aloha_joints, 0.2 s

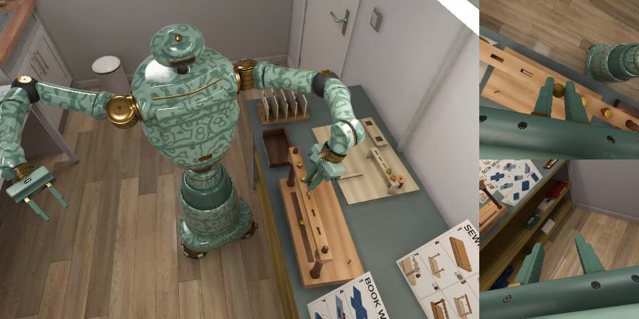R joints 64 126 -58 115 -42 49 -64, 364 -495 393, 77 36 -53, 42 -91 0, 46. L joints 109 42 -91 71 -95 108 -95, 555 233 336, -1 -42 -91, -100 2 0, 17. Torso joints 376. Base. Camera 995 -154 1173, -58 21 -79, 39 92 -4
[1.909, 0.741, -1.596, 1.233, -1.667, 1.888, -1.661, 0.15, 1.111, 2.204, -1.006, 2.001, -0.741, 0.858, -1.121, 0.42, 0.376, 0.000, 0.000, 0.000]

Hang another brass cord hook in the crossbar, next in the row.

[1.903, 0.752, -1.592, 1.255, -1.673, 1.869, -1.632, 0.08, 1.111, 2.204, -1.007, 2.002, -0.741, 0.858, -1.122, 0.42, 0.376, 0.000, 0.000, 0.000]
